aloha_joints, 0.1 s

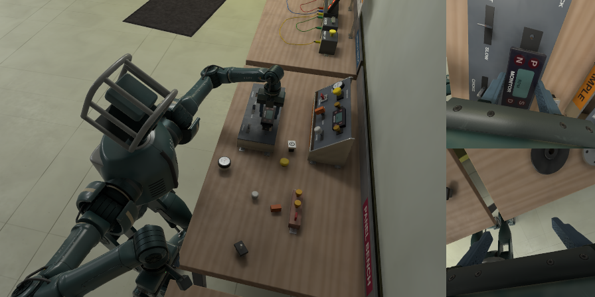R joints 153 70 -117 110 -59 114 -138, 328 -348 244, 1 0 -100, 0 -100 0, 110. L joints 137 95 -116 103 -89 111 109, 329 517 102, -1 0 -100, 98 18 0, 53. Torso joints 302. Base. Camera 595 -599 1107, -27 62 -73, 92 40 0
[2.390, 1.659, -2.031, 1.794, -1.557, 1.938, 1.905, 0.49, 2.668, 1.226, -2.037, 1.926, -1.038, 1.984, -2.415, 1.00, 0.302, 0.000, 0.000, 0.000]

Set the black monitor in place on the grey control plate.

[2.382, 1.656, -2.036, 1.796, -1.557, 1.925, 1.909, 0.40, 2.668, 1.227, -2.038, 1.926, -1.038, 1.984, -2.415, 1.00, 0.302, 0.000, 0.000, 0.000]
